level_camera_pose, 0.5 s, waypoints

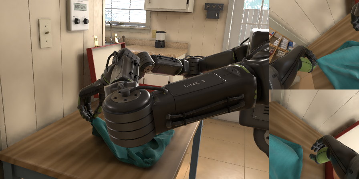R -63 356 1001, -3 100 2, -89 -4 45, 13, tips 15 33 124, 21 61 126, 4 61 126, -12 62 121, -28 63 109. L -119 315 780, -5 100 1, 92 5 -38, 0, tips 16 -45 122, 20 -59 125, 4 -55 123, -13 -52 121, -28 -55 109. Base. Camera 461, 1 27 96, 100 -4 0
R484589500497600502411496545013t500500500i500500500m500500500r500500500l500500500 L470579445495600501592505462000t500500500i500500500m500500500r500500500l500500500 B500500500

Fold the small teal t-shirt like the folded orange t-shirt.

R477601494497600502413496550023t500496500i500504500m500504499r500504500l500506500 Lt501490496i500511496m500502499r500499500
